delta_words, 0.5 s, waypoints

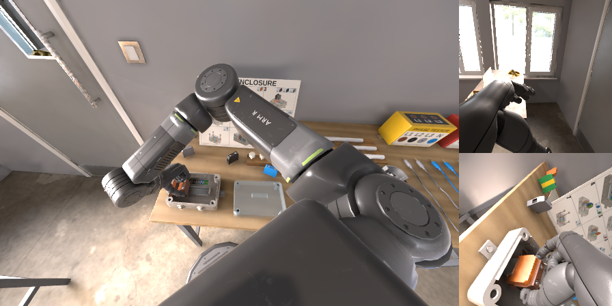R -161 506 259, 41 91 -4, 8 0 100, 30, tips 15 16 125, 15 76 125, 6 45 63, -10 43 56, -22 42 51. L -535 108 -60, -32 66 68, 94 33 12, 96, tips 15 12 123, 21 -106 124, 4 -106 125, -13 -107 122, -28 -104 102. Base. Head -32 50. Camera 556, 0 78 63, 100 -1 0

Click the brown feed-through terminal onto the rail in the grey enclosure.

R left 1 down 3 near 1 tipaway 0 close 15t504524494i503476494m500500500r500500500l500500500 L right 0 B500500500
